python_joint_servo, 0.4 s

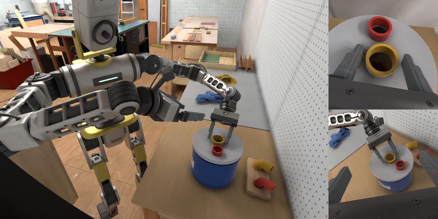R joints 94 23 -77 89 -57 48 -32, 449 116 436, -3 89 -46, 100 3 0, 110. L joints 7 70 -9 100 -65 60 -62, 446 312 206, 37 -71 -60, -88 -47 0, 63. Torso joints 458. Base. Camera 789 -189 732, -69 46 -56, 56 83 -1
right.servo_j([1.648, 0.396, -1.345, 1.561, -0.990, 0.837, -0.562])
right.gripper.move(0.110)
left.servo_j([0.119, 1.214, -0.152, 1.739, -1.143, 1.056, -1.075])
left.gripper.move(0.063)
torso.move(0.458)
base.move(0.000, 0.000, 0.000)

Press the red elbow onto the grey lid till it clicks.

right.servo_j([1.647, 0.395, -1.345, 1.559, -0.990, 0.838, -0.564])
left.servo_j([0.181, 1.331, -0.113, 1.761, -1.110, 1.093, -0.933])
